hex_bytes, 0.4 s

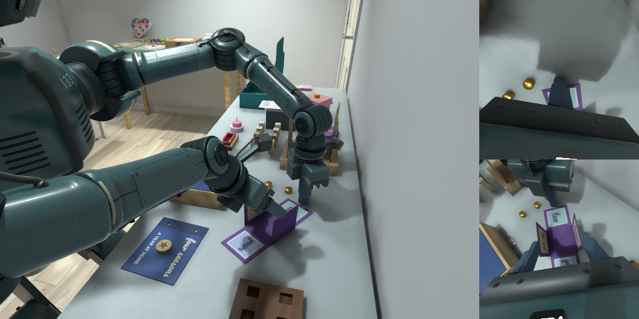R 43 384 477, 49 76 43, 67 0 -74, 78. L 150 458 576, 0 100 1, 29 1 -96, 0. Base. Camera 470, -1 51 86, 100 2 0

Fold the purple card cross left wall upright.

7FF7F58007FA8047F14A97CE8156DA788721800FFF800800800
